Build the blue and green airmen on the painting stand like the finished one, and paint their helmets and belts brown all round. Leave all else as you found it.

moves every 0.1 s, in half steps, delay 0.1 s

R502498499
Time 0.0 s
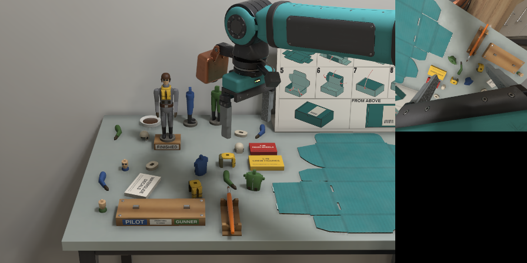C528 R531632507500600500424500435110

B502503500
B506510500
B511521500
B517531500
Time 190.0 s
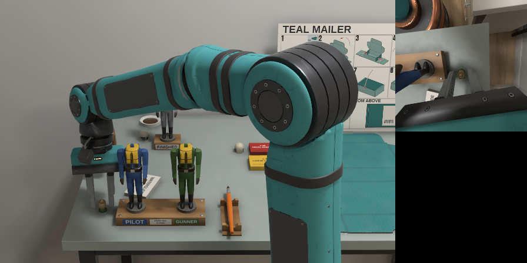C528 R452673494503598480401500487030

hold
hold
hold
hold
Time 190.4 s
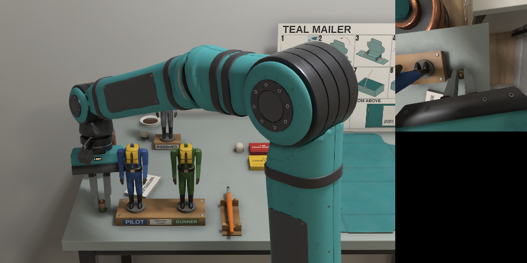C528 R452673493503598480401500487014

hold
R496468505501488502506
R492436512502472507500
R492410521506448510500
R495404526507430512500
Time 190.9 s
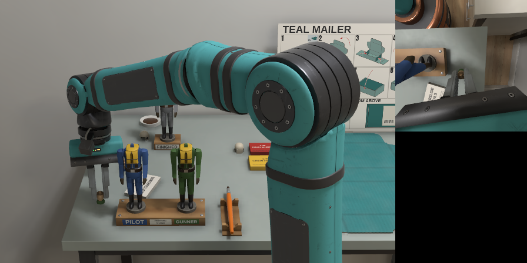C528 R450664496502598482404497471014

R504406524508418515500
R512410516509414513500
R525418509511414511500
R532424505511414511500
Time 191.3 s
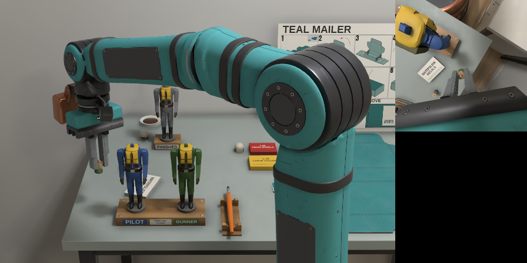C528 R452647499502599489434493425014

R539430502510414509500
R542436499511414507500
R545442494512414503500
R550444491512412501500
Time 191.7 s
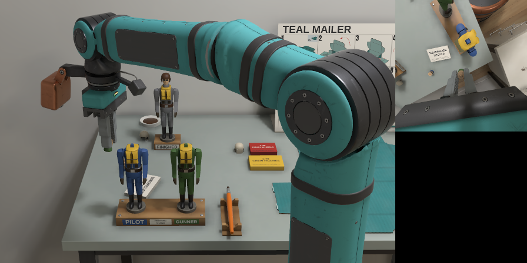C528 R459635499501600497484497401014

R555448490513412499500
R555450488511414499500
R558456487511414497500
R560456485512414495500
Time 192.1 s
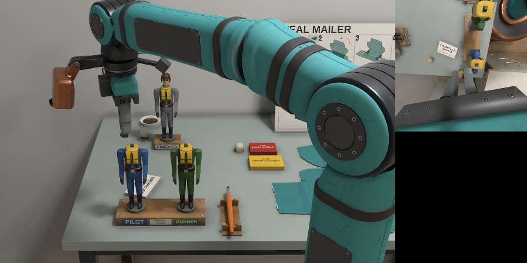C528 R470626497501600506540505409014

R565460482512412493500
R569462482511414491500
R575466477511414489500
R579470476512416487500
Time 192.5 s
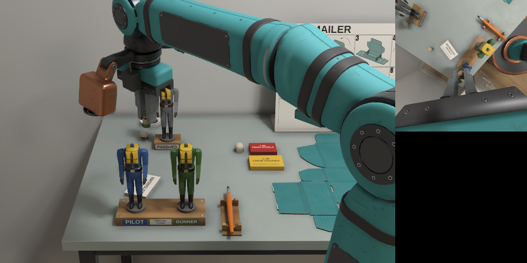C528 R482620494500599513583507445014

R584482473512418487500
R580496472510426486500
R562512479508442488500
R539522488505460491500
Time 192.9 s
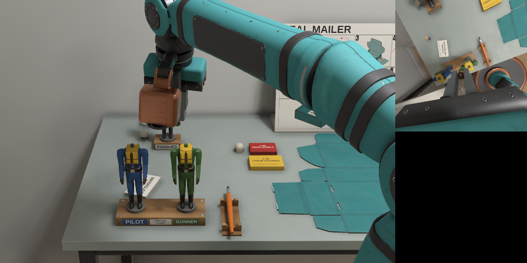C528 R496618490499598520600502491014

R516520494502480494500
hold
hold
hold
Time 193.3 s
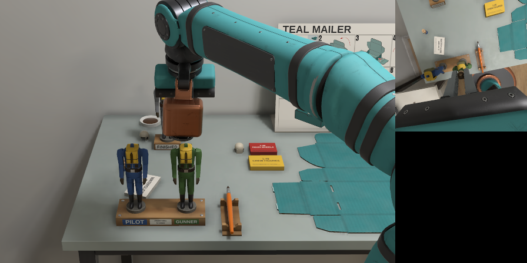C528 R498621489500598521600500500014

R502498499
hold
hold
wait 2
R501512498500500500490
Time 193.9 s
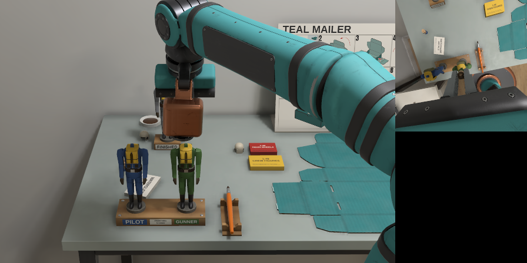C528 R499621489500598521600500500014

R501526498
R501534498
R501530498
R501522498
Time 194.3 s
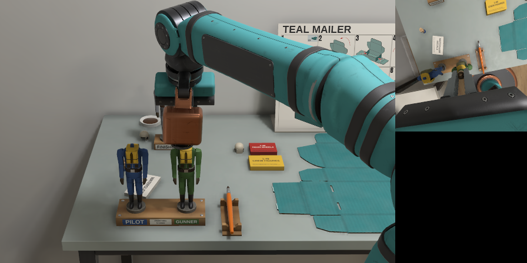C528 R498627489500598521600500500014

R502520499
R502520499
R502522501
R500520500
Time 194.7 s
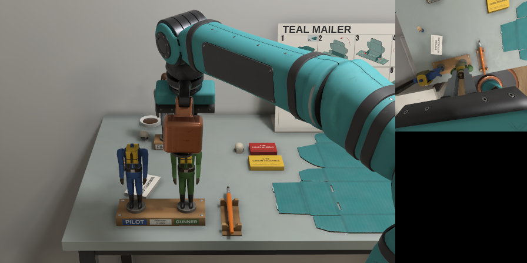C528 R498629489500598521600500500014

hold
hold
R502506499
R502496499
R501494498
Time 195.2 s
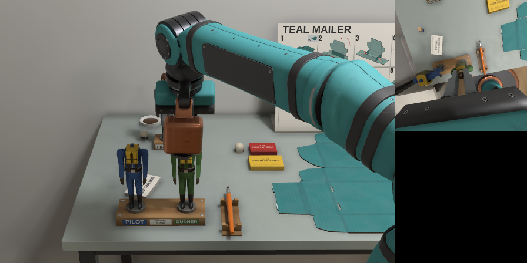C528 R498630489500598521600500500014

hold
hold
hold
R502492499500500500513
hold
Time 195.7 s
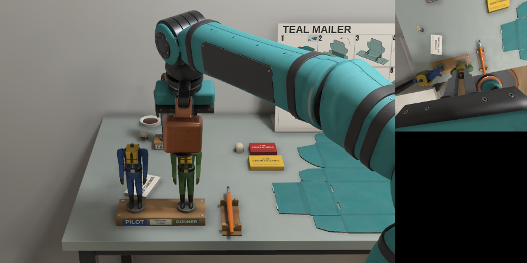C528 R498630489500598521600500500014

hold
R501498498
R499486496
R498460491
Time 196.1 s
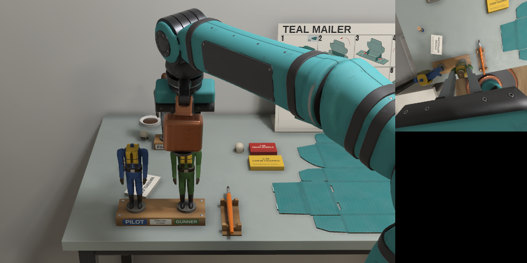C528 R498629489500598521600500500027

R483452508498500501500
R457466542494500500500
R433500577490500499503
R422532595490500499500
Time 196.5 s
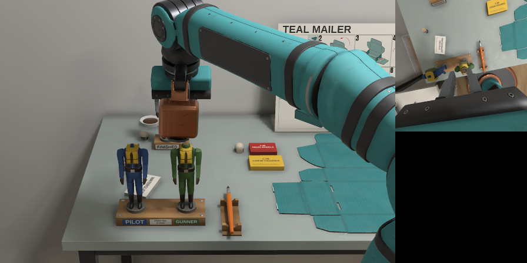C528 R494622493500598518600500500027

R424552597487500501500
R426564596487500503500
R429570593487500501500
R430574591489500501500
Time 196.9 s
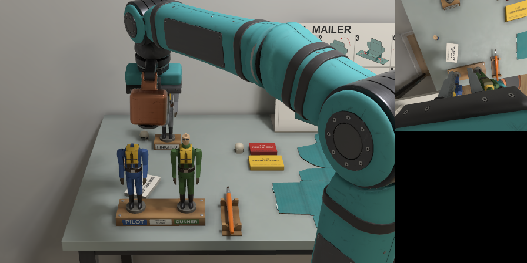C528 R479632512500600510600500500030

R433578587489500501500
R435582586491500502500
R441586579491500502500
R449586567
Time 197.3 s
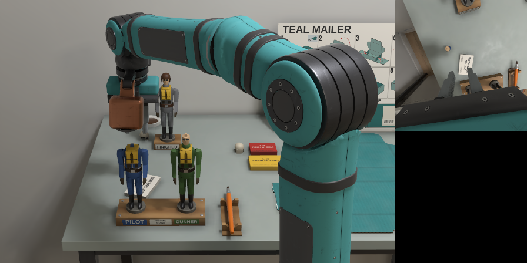C528 R466647528500600502600500499030

R462576550498500501500
R478558529
R491536512500500500500
R498516501
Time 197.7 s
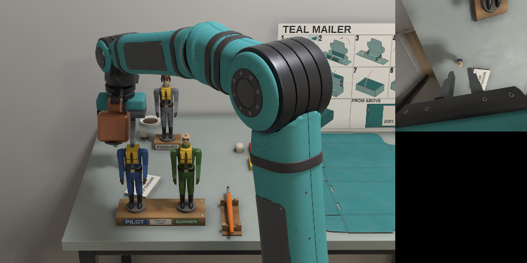C528 R459661537500600500600500499030

hold
R501498498
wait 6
R501516498
R501534498498500499500
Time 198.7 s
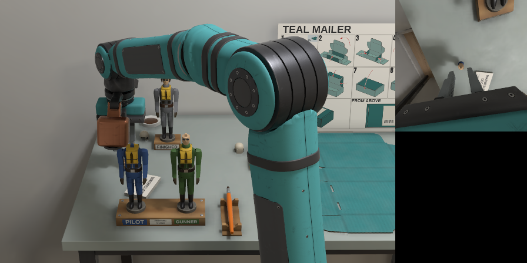C528 R459663537500600500600500499030

R501548498
R501546498
R501536498
R501524498
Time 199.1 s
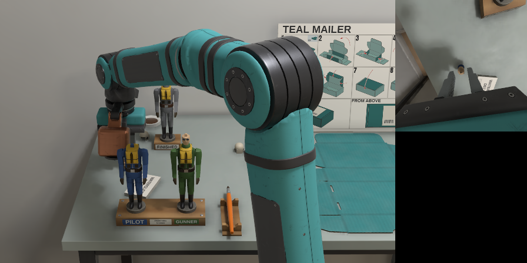C528 R459671537500600499600500499030

R501512498
hold
R501498498
R501498498500500500470
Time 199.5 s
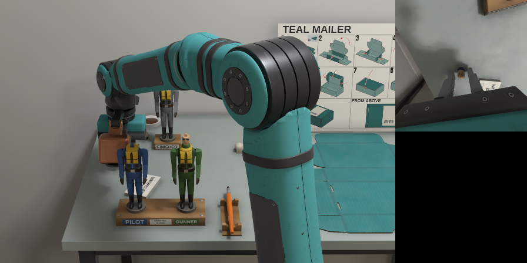C528 R459674537500600499600500499030

hold
hold
hold
hold
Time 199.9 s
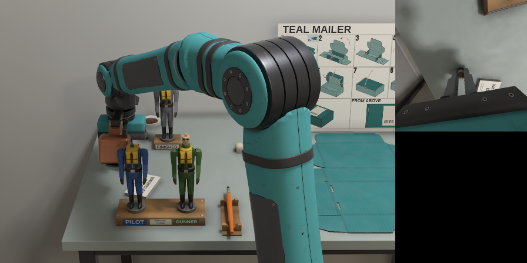C528 R459674537500600499600500499014

hold
R501464496502500501506
R502430492
R507394475
R512380458
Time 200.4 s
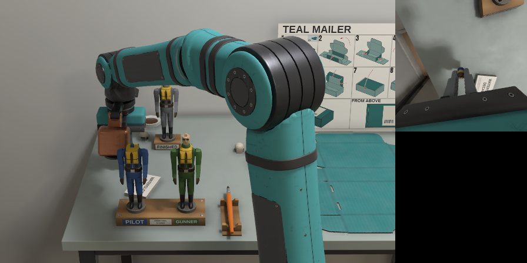C528 R460664536500600500600500499014

R515376436
R518382420
R521392406
R525400399
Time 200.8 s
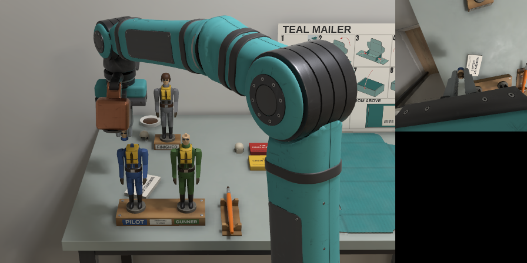C528 R463642522500600500600500499014

R526408391
R527414387
R527426385
R527440391
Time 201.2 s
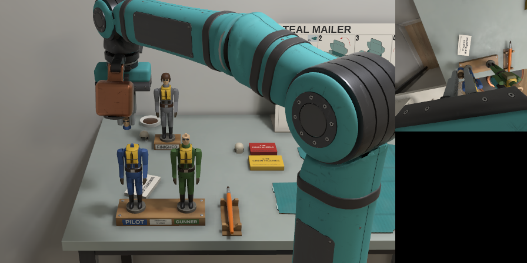C528 R468626502500600501600500499014

R522464413
R514486440
R506498469
hold
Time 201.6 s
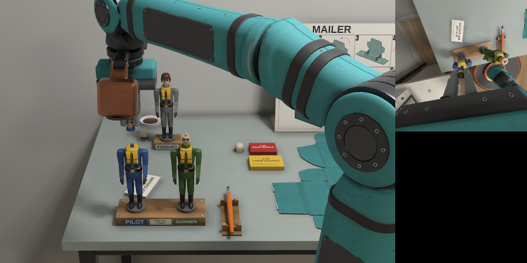C528 R471621489500600500600500499014

hold
hold
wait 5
R503514497498500499490
R504528495
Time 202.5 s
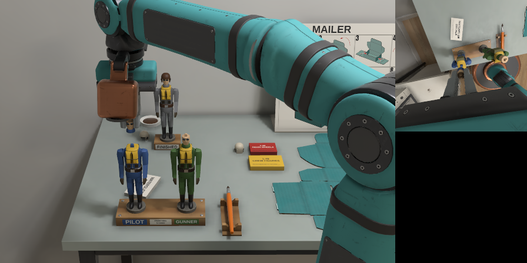C528 R471622489500600500600500499014

R504534495
R501530496
R501524498
R501520498
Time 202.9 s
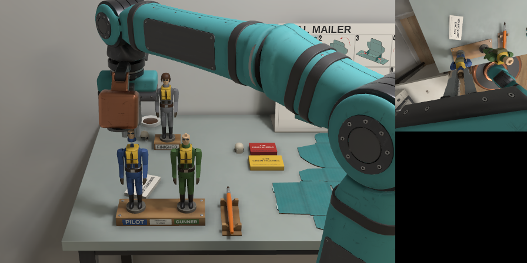C528 R471628488500600499600500499014

R502520499
R502524499
R502520499
hold
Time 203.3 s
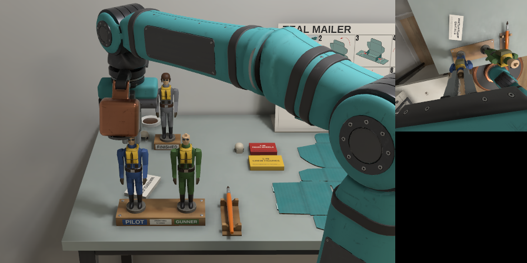C528 R471630488500600500600500499014

hold
R501506498
R501496498
R501494498500498500500
R503494497
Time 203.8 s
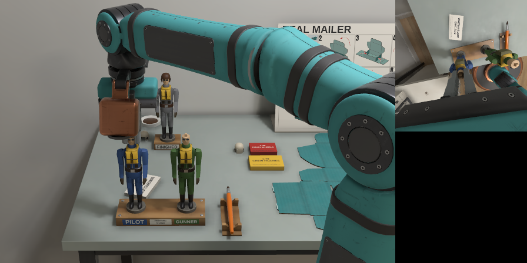C528 R471630489500600499600500499014

hold
hold
hold
R501494498500500500513
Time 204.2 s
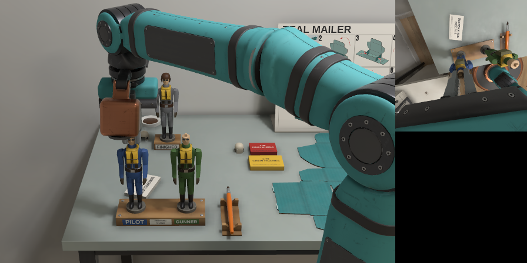C528 R471630488500600500600500500014

hold
hold
hold
R502486499
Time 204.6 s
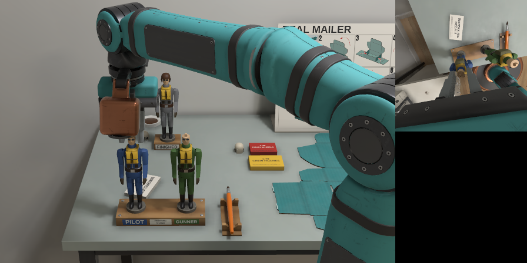C528 R471630488500600500600500500027

R502464501
R501460525500514500500
R498482568499536498500
R497514603497558495512
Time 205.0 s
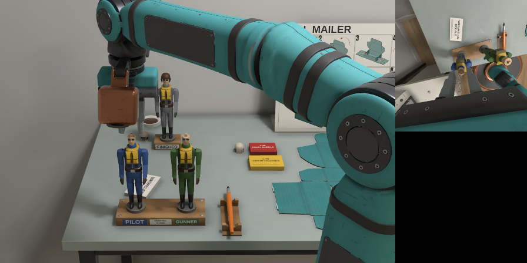C528 R471624493500600499600500491027

R497536619497570495500
R498542613498578493500
R500542606498580491500
R500540599499580489500
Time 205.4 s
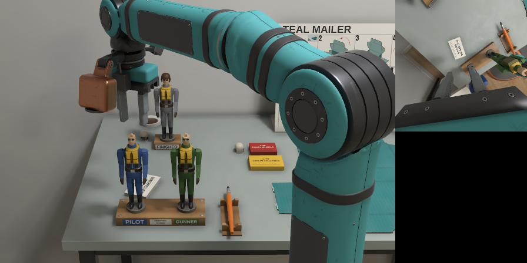C528 R470632515504600496584495445039

R499540597499580489500
R500542593501580488500
R498542591501580488500
R499542589502580486500
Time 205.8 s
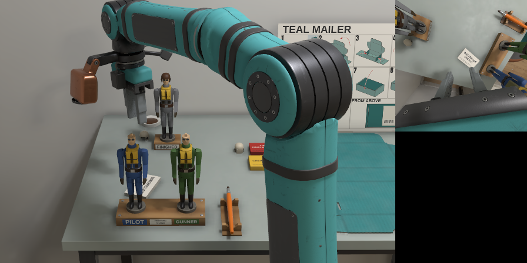C528 R469640533508599492544489411039

R499542589502578484500
R500544591503578482500
R500544591503578482500
R499548595505578481500
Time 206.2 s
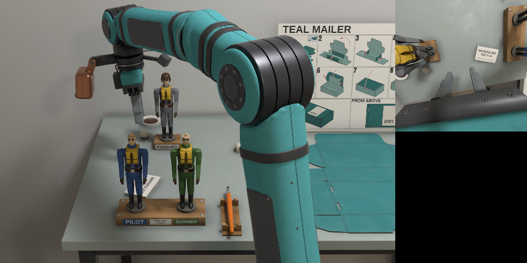C528 R469649550514598487493488401039

R500552599506578479500
R500556599508572479500
R499556595507564481500
R498550576506550485500
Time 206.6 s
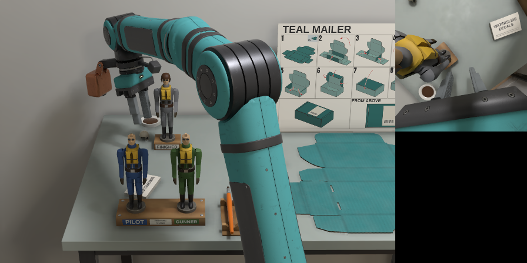C528 R469659569519597482447495415039

R498540553505534491500
R498524529504520495500
R499510510
hold
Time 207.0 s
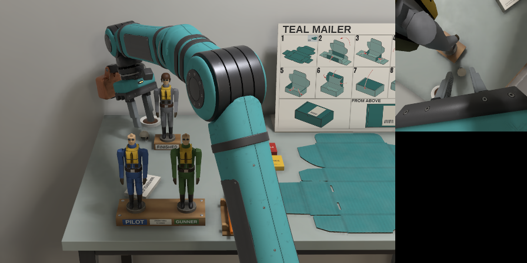C528 R469665577520596481433499426039

hold
hold
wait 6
R501518498496500493500
R501538496491498487500
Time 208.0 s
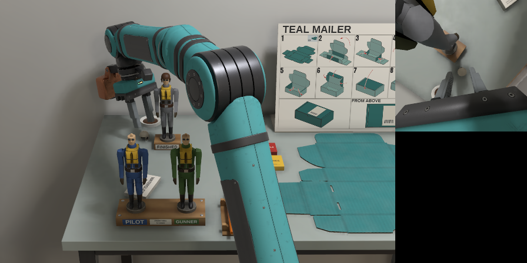C528 R469666577521596480433500426039

R499548498489498487500
R499536498492500492500
R501518498495500495500
R501506498499500498500
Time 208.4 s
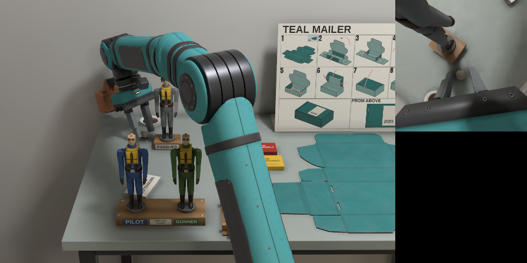C528 R469674577528593475434500425039

hold
hold
R501496498500500500461
hold
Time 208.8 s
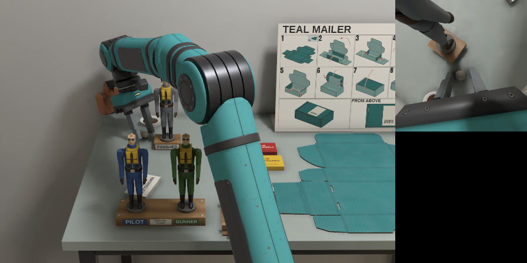C528 R469674577528593475434500425035

hold
hold
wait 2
R501464496502498501506
R501426496501496502500
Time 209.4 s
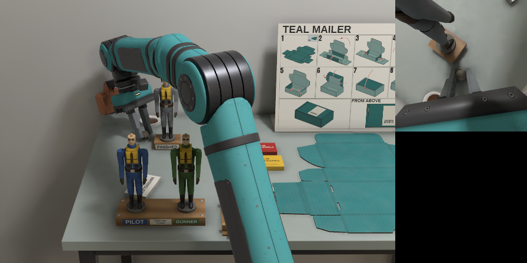C528 R469674577528593475434500425024

R503386490503492505500
R504368485502488507500
R507358475502484507500
R510356463503480505500
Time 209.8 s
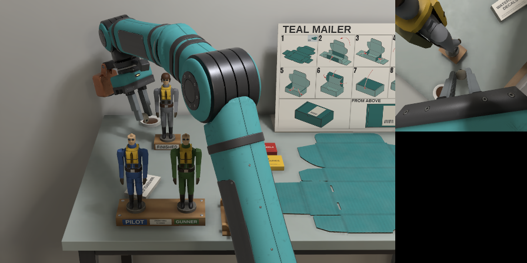C528 R469653575526594478439499421024

R516362450503480505500
R519366437503478505500
R525376424503478505500
R528384412503476503500
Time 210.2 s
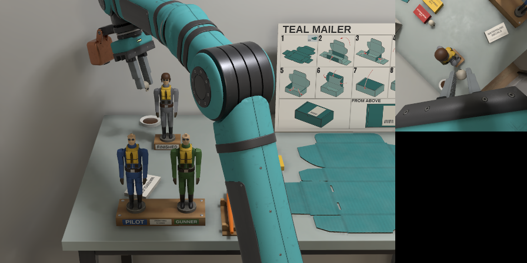C528 R472628566526595483450498413024

R533398401504476501500
R536410390502474499500
R541424381502474499500
R542436375502474499500
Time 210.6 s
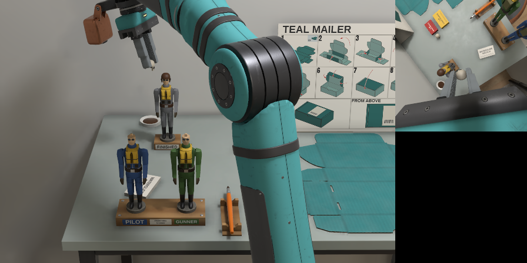C528 R479610548527596490465500406024

R544450369501476498500
R545462365501476496500
R547480364499478496500
R548494362500478494500
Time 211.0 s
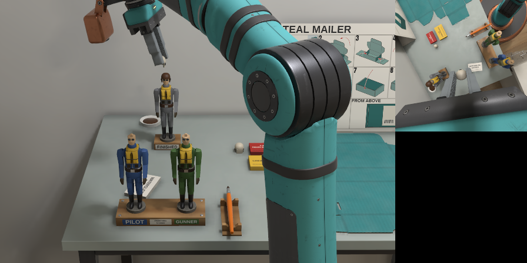C528 R487601523530595496481502402024

R547514364498480493500
R546532369498482493500
R541554387495484495500
R533568409497486495500
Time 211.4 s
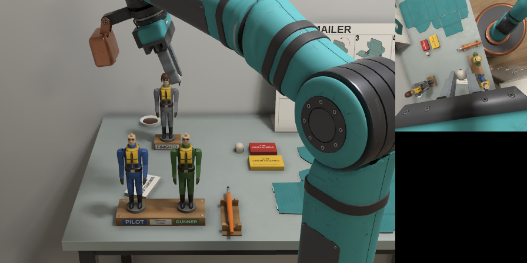C528 R496605499535594499494502400024

R520566443497490495500
R510552470
R503530490498498499500
hold
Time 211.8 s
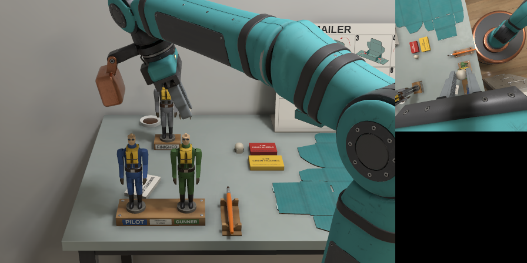C528 R499617489538593500500500400024

hold
hold
hold
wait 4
R502512499500500500490
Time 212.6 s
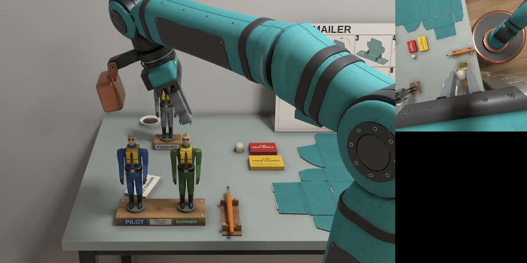C528 R499617489538593500500500400024

R502528499
R502538499501498498500
R500536500
R501530498
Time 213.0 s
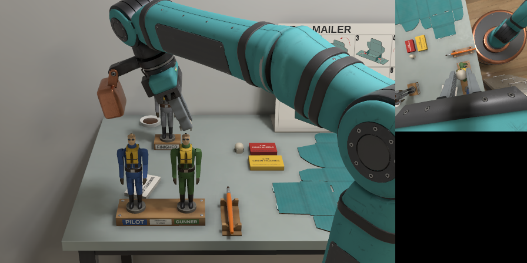C528 R500623489538592500501500400024

R501524498
R502522499
R504522499
R504518499
